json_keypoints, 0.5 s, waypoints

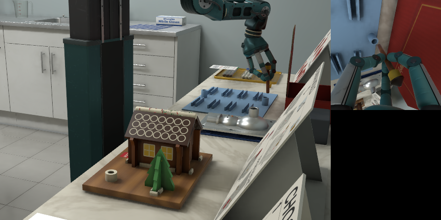R 331 387 913, 50 -7 -86, 85 -13 51, 7, tips 0 -10 151, 11 6 152, -11 6 152. Base. Camera 858 -1068 1234, -53 80 -29, 83 56 2
{"arm": {"points": [271.0, 395.9, 1016.8, 319.7, 388.8, 906.6, 342.4, 385.2, 920.0], "thumb": [0.0, -10.3, 151.3], "index": [10.5, 6.1, 151.6], "middle": [-10.7, 6.2, 152.1]}, "base": [0.0, 0.0, 0.000]}

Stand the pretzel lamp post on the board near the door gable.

{"arm": {"points": [289.7, 216.2, 1062.7, 357.7, 201.7, 964.4, 372.6, 198.4, 977.3], "thumb": [0.0, 3.5, 143.6], "index": [-8.5, -3.9, 138.6], "middle": [10.3, -4.8, 138.1]}}
